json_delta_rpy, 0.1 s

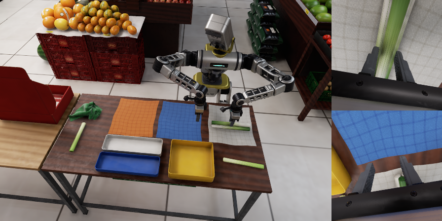R 423 -124 115, -1 1 -100, -100 1 1, 50. L 397 103 52, 0 0 -100, -100 1 0, 31. Base. Camera 1389 -234 1159, -69 -7 -72, -10 100 0

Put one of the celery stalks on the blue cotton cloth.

{"left": {"position": {"x": 10.6, "y": 2.2, "z": 10.6}, "rotation": {"roll": 0.1, "pitch": -0.9, "yaw": -0.4}, "grip": 0.32}}
